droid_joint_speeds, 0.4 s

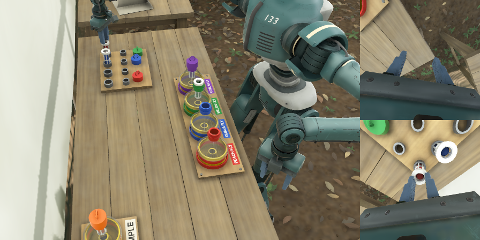R joints 89 51 -113 37 -71 75 -150, 533 -565 109, 1 -1 -100, 73 68 0, 23. L joints 103 100 -105 124 -93 90 -126, 301 432 178, 1 0 -100, -49 87 0, 59. Torso joints 445. Base. Camera 804 901 1053, -28 -64 -71, -92 40 0

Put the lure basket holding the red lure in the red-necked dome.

[0.00, 0.00, 0.00, 0.00, 0.00, 0.00, 0.00, 0.52, 0.00, 0.00, 0.00, 0.00, 0.00, 0.00, 0.00, 0.46, 0.000, 0.000, 0.000, 0.000]
